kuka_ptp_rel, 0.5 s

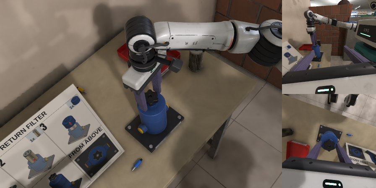R joints 101 16 -84 57 -85 104 -138, 578 -132 1030, 0 0 -100, 1 100 0, 62. L joints 47 52 -20 91 -44 87 -51, 445 182 1128, -7 -98 -20, -99 5 11, 128. Torso joints 330. Camera 305 171 1695, 38 -38 -84, -81 -57 -12

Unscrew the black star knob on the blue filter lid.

R: PTP_REL {A1 1.88, A2 0.09, A3 -3.71, A4 0.03, A5 3.06, A6 -1.67, A7 59.20}
L: PTP_REL {A1 0.23, A2 -0.03, A3 -0.04, A4 -0.05, A5 0.01, A6 0.03, A7 0.18}
SET_torso({t1 -1.4})
